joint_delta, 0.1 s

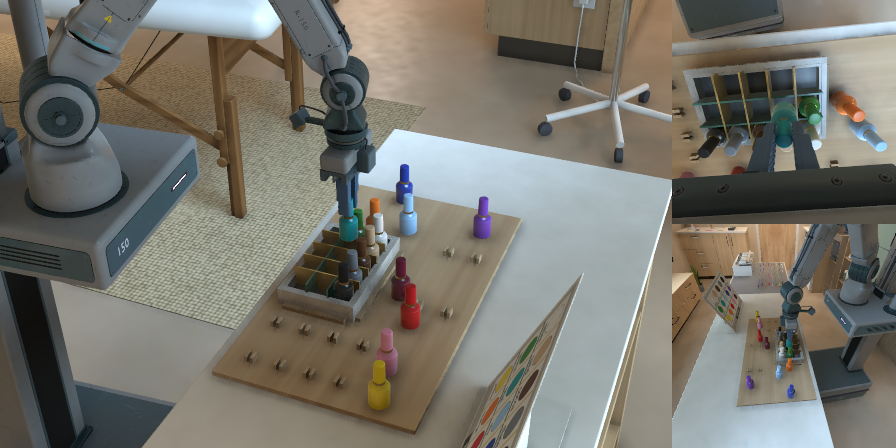R joints -33 35 -12 119 14 27 17, 460 175 136, 0 0 -100, 10 100 0, 17. Torso joints 533. Base. Camera 897 -1148 1043, -27 78 -56, 95 31 -3

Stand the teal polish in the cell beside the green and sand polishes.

R504509504500503491497483 B500500500
